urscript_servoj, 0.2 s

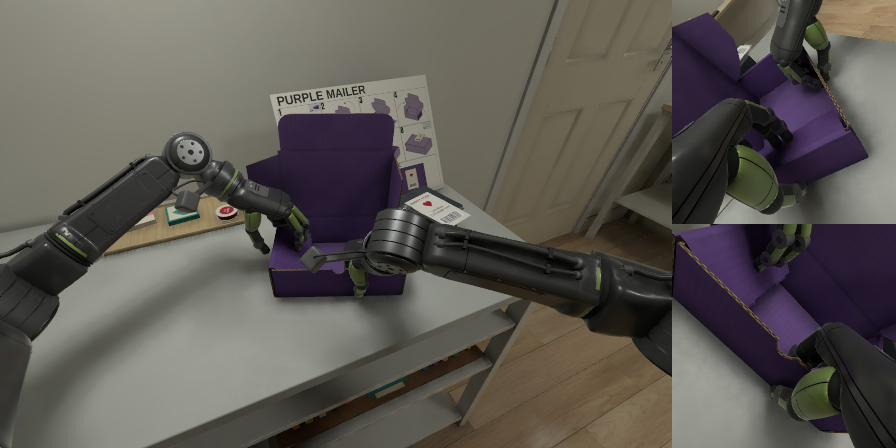R joints 84 14 -87 99 53 -75 63, 485 67 17, -1 -1 -100, 90 43 -2, 0, tips 15 40 124, 21 52 124, 4 50 124, -12 47 122, -27 50 109. L joints 65 50 -50 85 104 -77 -44, 522 223 60, 2 -13 -99, -32 94 -13, 46, tips 15 -17 124, 24 -77 126, 6 -79 125, -10 -40 67, -22 -39 60. Torso joints 254. Base. Head 13 37. Camera 104 19 457, 77 18 -61, 22 -97 0
servoj([1.4700, 0.2495, -1.5162, 1.7259, 0.9252, -1.3034, 1.0918]) # right
rq_move(255) # right
set_thumb([0.015, 0.040, 0.124]) # right
set_index([0.021, 0.052, 0.124]) # right
set_middle([0.004, 0.050, 0.124]) # right
set_ring([-0.012, 0.047, 0.122]) # right
set_little([-0.027, 0.050, 0.109]) # right
servoj([1.1356, 0.8813, -0.8663, 1.4751, 1.8100, -1.3451, -0.7664]) # left
rq_move(133) # left
set_thumb([0.015, -0.017, 0.124]) # left
set_index([0.024, -0.077, 0.126]) # left
set_middle([0.006, -0.079, 0.125]) # left
set_ring([-0.010, -0.040, 0.067]) # left
set_little([-0.022, -0.039, 0.060]) # left
set_torso([0.254])
set_base([0.000, 0.000, 0.0000])
set_head([0.2252, 0.6532])

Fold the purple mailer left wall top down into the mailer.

servoj([1.4552, 0.2425, -1.5311, 1.7176, 0.9186, -1.2953, 1.0918]) # right
rq_move(254) # right
set_thumb([0.019, 0.073, 0.106]) # right
set_index([0.020, 0.036, 0.117]) # right
set_middle([0.005, 0.043, 0.120]) # right
set_ring([-0.012, 0.046, 0.121]) # right
set_little([-0.027, 0.051, 0.109]) # right
servoj([1.2173, 0.8327, -0.9433, 1.4650, 1.7168, -1.4481, -0.6611]) # left
rq_move(136) # left
set_middle([0.006, -0.077, 0.126]) # left
set_ring([-0.010, -0.040, 0.066]) # left
set_little([-0.021, -0.039, 0.060]) # left
set_base([0.000, 0.000, 0.0003])
set_head([0.2265, 0.6538])
